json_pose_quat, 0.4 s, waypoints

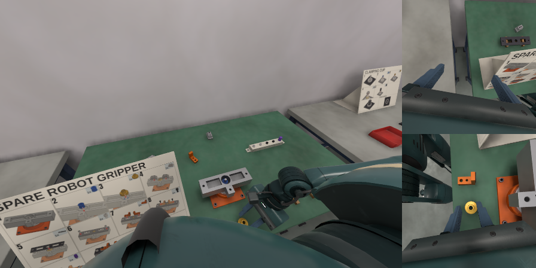R 189 -210 911, -5 45 -89, 99 14 1, 35. L 305 498 1113, 47 -15 -87, -29 -96 0, 110. Base. Head -17 43. Camera 108 -24 1424, 70 -22 -68, -29 -96 0
{"right": {"position": [0.189, -0.210, 0.911], "rotation": [0.170, -0.638, -0.735, -0.156], "gripper": 0.035}, "left": {"position": [0.305, 0.498, 1.113], "rotation": [0.038, 0.957, -0.143, 0.251], "gripper": 0.110}, "base": [0.000, 0.000, 0.000], "head": [-0.299, 0.749]}

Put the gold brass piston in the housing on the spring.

{"right": {"position": [0.191, -0.210, 0.880], "rotation": [0.174, -0.635, -0.737, -0.153]}}
